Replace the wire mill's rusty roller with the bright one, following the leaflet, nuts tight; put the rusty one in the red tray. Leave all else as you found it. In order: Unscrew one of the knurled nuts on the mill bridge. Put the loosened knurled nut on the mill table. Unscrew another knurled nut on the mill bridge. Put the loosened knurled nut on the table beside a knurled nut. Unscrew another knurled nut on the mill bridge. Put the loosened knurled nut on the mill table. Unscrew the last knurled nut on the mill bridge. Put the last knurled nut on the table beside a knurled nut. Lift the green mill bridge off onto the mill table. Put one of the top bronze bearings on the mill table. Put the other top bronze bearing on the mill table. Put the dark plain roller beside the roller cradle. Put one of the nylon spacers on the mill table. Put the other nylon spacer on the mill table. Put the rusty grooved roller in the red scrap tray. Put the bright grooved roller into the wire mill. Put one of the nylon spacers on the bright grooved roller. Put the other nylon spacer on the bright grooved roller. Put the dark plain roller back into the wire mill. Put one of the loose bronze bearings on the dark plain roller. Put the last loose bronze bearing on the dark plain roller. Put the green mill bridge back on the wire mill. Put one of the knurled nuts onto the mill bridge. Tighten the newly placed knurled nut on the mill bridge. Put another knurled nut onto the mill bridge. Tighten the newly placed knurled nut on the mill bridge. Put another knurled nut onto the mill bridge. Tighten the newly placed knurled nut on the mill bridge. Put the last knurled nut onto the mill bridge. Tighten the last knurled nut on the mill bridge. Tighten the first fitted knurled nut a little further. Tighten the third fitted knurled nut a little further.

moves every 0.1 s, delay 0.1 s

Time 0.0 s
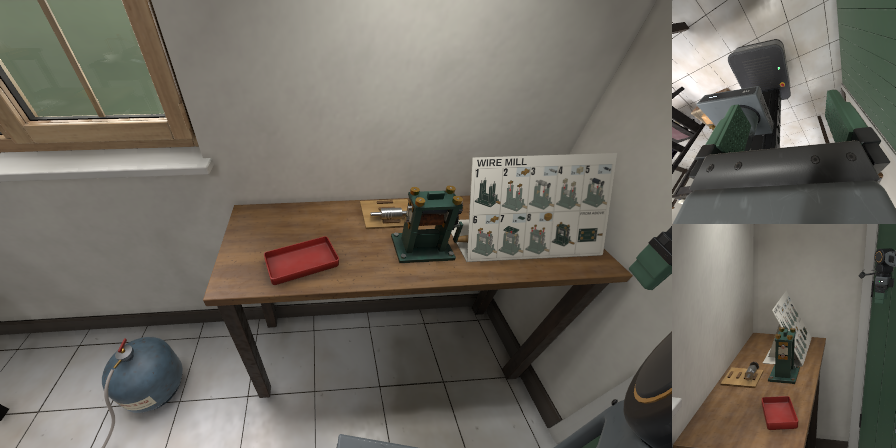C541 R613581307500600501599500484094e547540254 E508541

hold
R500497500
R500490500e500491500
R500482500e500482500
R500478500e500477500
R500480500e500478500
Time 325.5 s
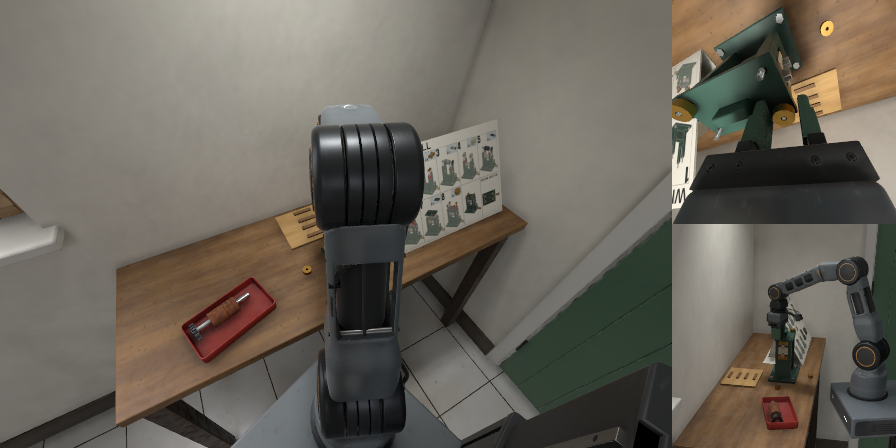C546 R494622380500600500404500474033e500541301 E455546

R500500500500444500500
R500500500500443500500
R500500500500443500500
R500500500499443500500
R500500500499444500500
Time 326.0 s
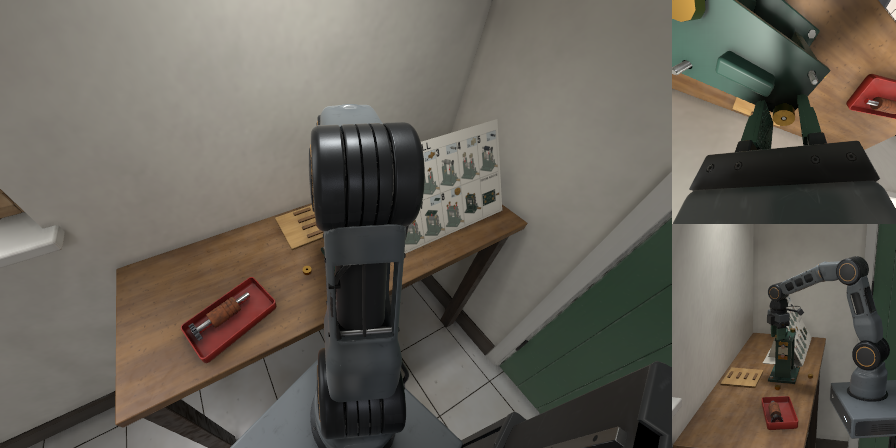C546 R494622379500600500472500404033e499541300 E455546

R500500500500444501500
R500499500500443501500
R500499500500443500500
R500500501499444500500
R500500500499444500500
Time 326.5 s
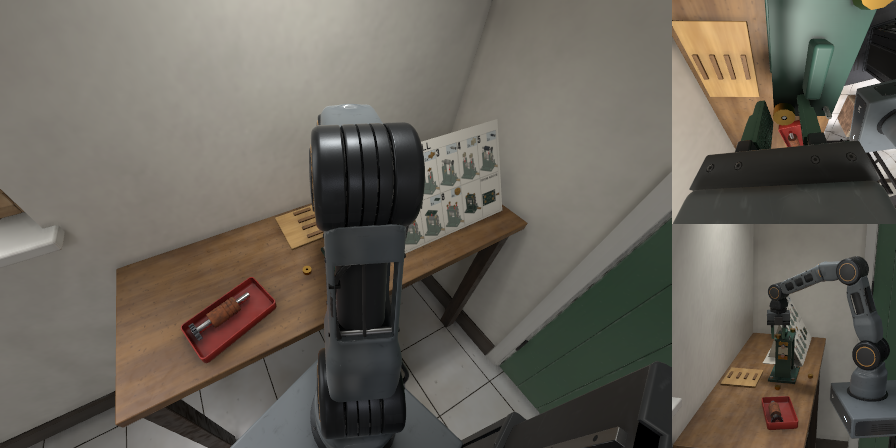C546 R494622380500600500569500428033e500541300 E455546

R500500500500443500500
R500500500500443500500
R500500500500444500500
R500500500499444500500
R500500500499443500500
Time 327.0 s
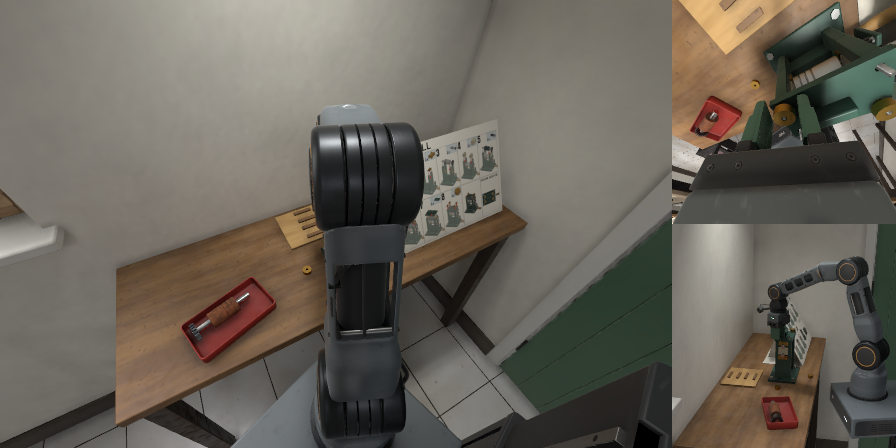C546 R494622380500600500597500523033e499541300 E455546

R500500500500443501500
R500500500500444501500
R500500500500444500500
R500500500500443500500
R500500500500443500500
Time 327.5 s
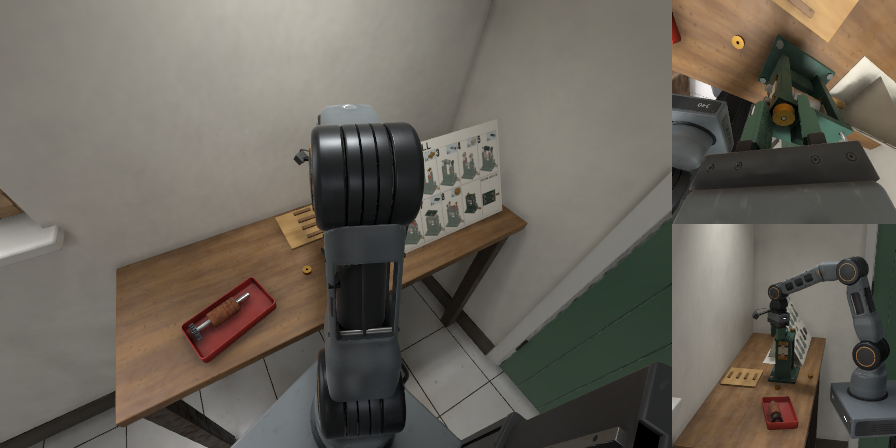C546 R494622380500600500530500596033e500541300 E455546

R500500500500444500500
R500500500499444500500
R500500500499444500500
R500500500500443500500
R500500500500443500500
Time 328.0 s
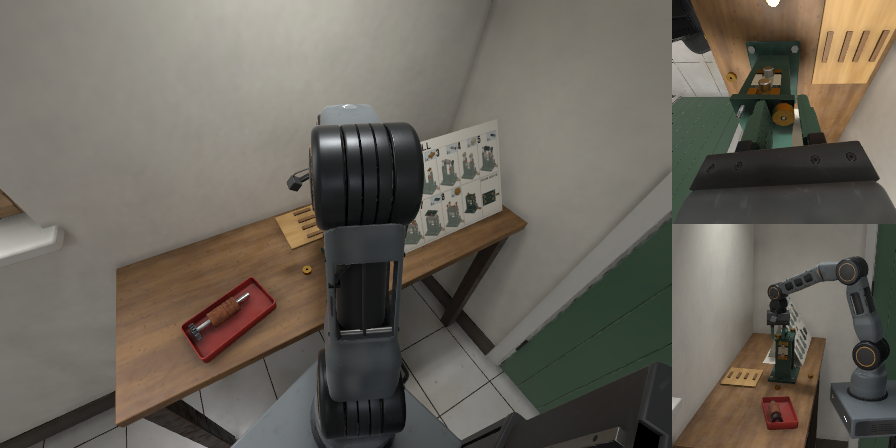C546 R494622380500600500433500574033e499541301 E455546

R500500500500446500467
R500500500500461501500
R500500500500478501500
R500500500500491500500
hold
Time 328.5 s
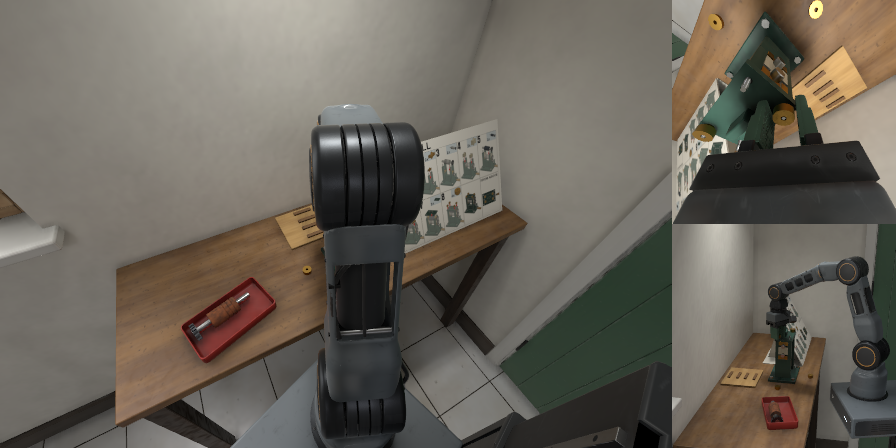C546 R494622380500600500401500512025e499541300 E455546

hold
R500500500500500500500
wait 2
R499500500500523500500
R499500500500546500500
R499500500500556499500
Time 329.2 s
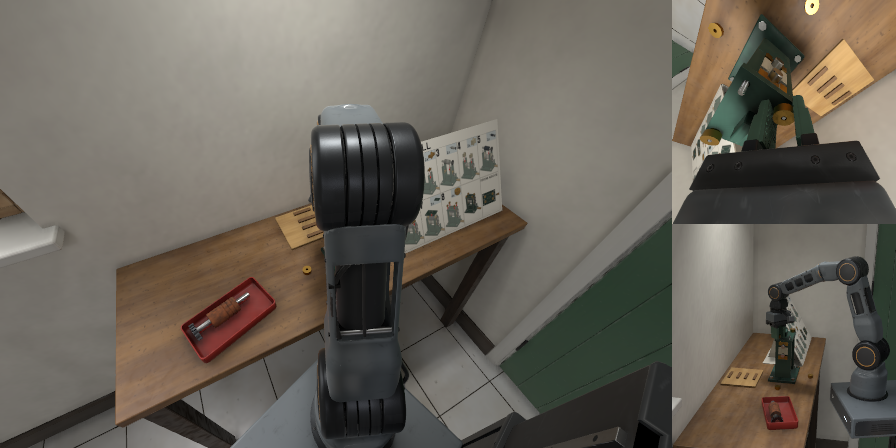C546 R494622380500600500406500533023e499541300 E455546

R499500500500557499500
R499500500500557499500
R499500500500557499500
R499500500500557499500
R499500500500557500500
